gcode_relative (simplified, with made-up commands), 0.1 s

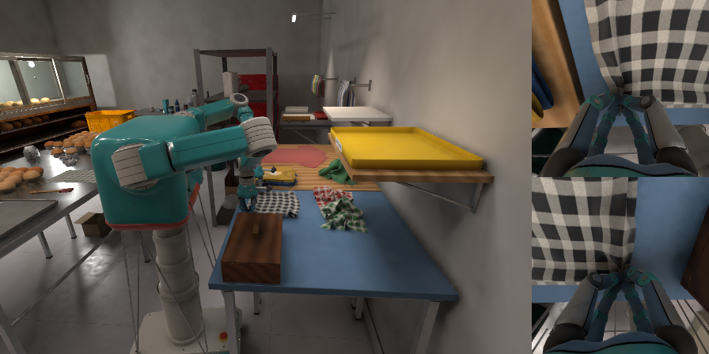R 312 43 24, 0 -1 -100, -82 -58 1, 0, tips 0 -6 122, 10 0 123, 0 7 122, -4 0 121. L 349 248 23, -1 0 -100, 57 -82 -1, 3, tips 0 8 122, 8 0 123, 0 -8 123, -9 0 123. Base. Camera 327 -928 567, 6 92 -38, 100 -7 -2

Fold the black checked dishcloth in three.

T1 G91 G1 X-1.3 Y0.5 Z-1.4
T2 G91 G1 X-0.7 Y-0.3 Z-1.5 A0.0 B0.0 C0.0 S0.0
